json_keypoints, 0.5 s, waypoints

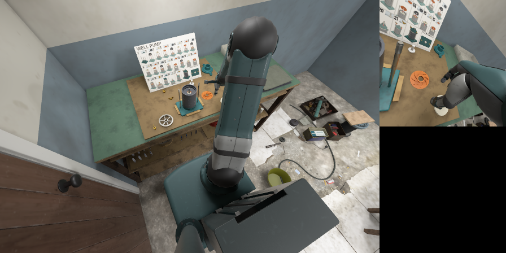R 531 -278 135, 2 3 -100, 82 -57 0, 29, tips 16 16 124, 15 78 125, 6 43 73. Base. Head -24 60. Camera 1 145 797, 46 -21 -86, -41 -91 0
{"arm": {"points": [528.0, -281.1, 255.3, 510.3, -263.9, 135.3, 550.7, -292.1, 135.4], "thumb": [15.7, 16.2, 124.5], "index": [15.4, 77.5, 125.4], "middle": [6.0, 43.3, 72.7]}, "base": [0.0, 0.0, 0.000], "head": [-0.425, 1.042]}

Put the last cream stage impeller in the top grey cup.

{"arm": {"points": [504.8, -359.9, 185.4, 482.1, -342.4, 65.4, 525.9, -378.8, 65.3], "thumb": [15.7, 11.5, 124.7], "index": [15.4, 83.1, 125.6], "middle": [6.0, 43.4, 73.9]}, "base": [0.1, 0.0, 0.000]}
